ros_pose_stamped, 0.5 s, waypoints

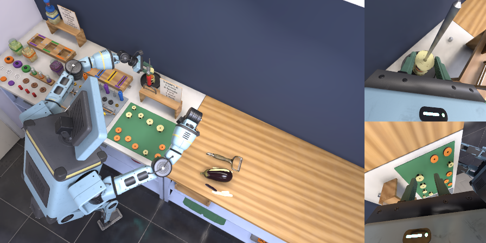R 610 -204 180, -26 26 -93, -94 -30 17, 44. L 772 287 135, 62 -46 -64, -59 -81 0, 46. Base. Camera 100 -737 1612, 35 34 -87, 77 -64 5
right_pose: {position: {x: 0.6100, y: -0.2041, z: 0.1803}, orientation: {x: -0.784, y: 0.592, z: 0.185, w: 0.028}}
right_gripper: {position: 0.0441}
left_pose: {position: {x: 0.7723, y: 0.2873, z: 0.1351}, orientation: {x: 0.861, y: -0.278, z: 0.405, w: 0.134}}
left_gripper: {position: 0.0465}
base: {forward: 0.0000, left: 0.0000, turn_left: 0.000}

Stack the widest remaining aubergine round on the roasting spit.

right_pose: {position: {x: 0.6107, y: -0.2039, z: 0.1804}, orientation: {x: -0.784, y: 0.592, z: 0.185, w: 0.028}}
left_pose: {position: {x: 0.7727, y: 0.2879, z: 0.0736}, orientation: {x: 0.863, y: -0.279, z: 0.399, w: 0.132}}
left_gripper: {position: 0.0410}
